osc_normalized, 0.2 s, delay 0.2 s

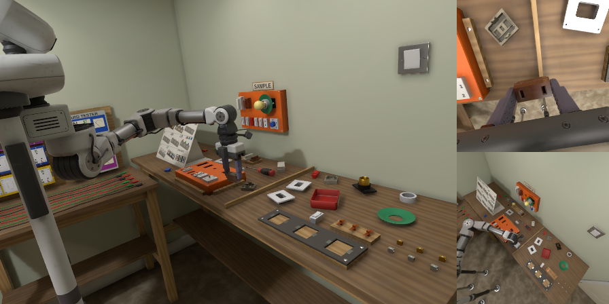R 709 -129 112, 0 -1 -100, 6 -100 1, 57. Base. Camera 132 -922 465, 56 78 -26, 79 -60 -13

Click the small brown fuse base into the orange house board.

[0.107, 0.361, -0.009, -0.002, -0.001, 0.277, 0.19, 0.000, 0.000, 0.000]
